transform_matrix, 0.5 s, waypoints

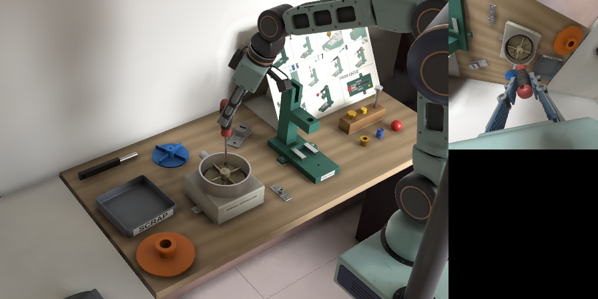R 505 142 1055, 32 17 -93, -53 85 -3, 32. Base. Camera -466 935 1949, 61 -49 -63, -61 -79 3
matrix: -0.782 -0.532 0.324 0.505 -0.503 0.847 0.173 0.142 -0.367 -0.028 -0.930 1.055; gripper: 0.032
base: 0.000 0.000 0.000

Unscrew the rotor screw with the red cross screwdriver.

matrix: -0.897 0.264 0.354 0.508 0.239 0.964 -0.114 0.146 -0.372 -0.017 -0.928 1.055; gripper: 0.001
